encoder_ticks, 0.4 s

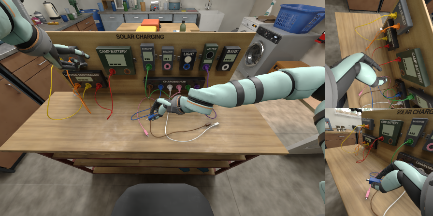R joints 97 56 -90 127 -141 38 -82, 397 39 153, -25 56 -79, 91 41 0, 2, tips 14 29 104, 13 49 105, 6 38 52. L joints 144 93 -117 121 117 -75 -164, 498 261 332, 70 -55 -45, 0 -64 77, 11, tips 13 -23 104, 13 -56 106, 6 -37 62. Torso joints 245. Base. Head 0 42. Camera 140 -1 506, 65 0 -76, 0 -100 0
3156,2684,1029,3497,445,2482,1111,2,14,29,104,13,49,105,6,38,52,3691,3107,712,3424,3374,1196,185,11,13,-23,104,13,-56,106,6,-37,62,245,0,0,2048,2048,2531

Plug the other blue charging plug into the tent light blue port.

3157,2684,1029,3498,445,2483,1111,0,14,40,101,15,37,101,6,38,53,3691,3107,712,3424,3374,1196,185,11,13,-23,104,13,-57,106,6,-37,63,245,0,0,2048,2048,2531
